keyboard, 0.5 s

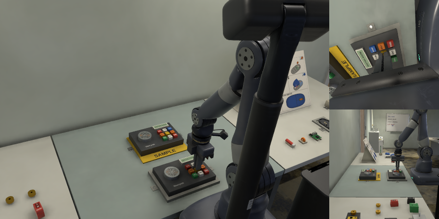R 163 807 879, 0 100 -1, 45 -1 -89, 3. Base. Camera 869, 3 54 84, 100 -5 0

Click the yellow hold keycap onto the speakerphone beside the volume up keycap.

> d1 r92 z67
